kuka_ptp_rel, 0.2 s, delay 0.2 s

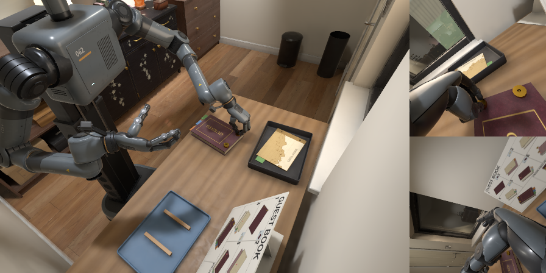R joints -33 23 7 134 -89 33 -128, 429 -171 364, 41 89 21, 87 -31 -38, 96, tips 17 -13 122, 29 106 123, 6 107 125, -18 107 121. L joints 35 45 -61 93 23 -51 59, 610 145 51, -2 -2 -100, -99 13 2, 3, tips 17 -39 121, 25 -59 122, 6 -58 122, -13 -40 60. Torso joints 743. Camera 716 -586 812, -24 64 -73, 95 30 -5

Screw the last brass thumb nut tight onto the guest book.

R: PTP_REL {A1 -0.01, A2 0.01, A3 -0.03, A4 0.04, A5 -0.07, A6 -0.03, A7 0.05}
L: PTP_REL {A1 0.44, A2 0.19, A3 -0.23, A4 -0.13, A5 1.60, A6 0.39, A7 -1.78}
L: GRIP(0.3)
L: SET_ring({ring_x -0.1, ring_y -0.8, ring_z -1.6})
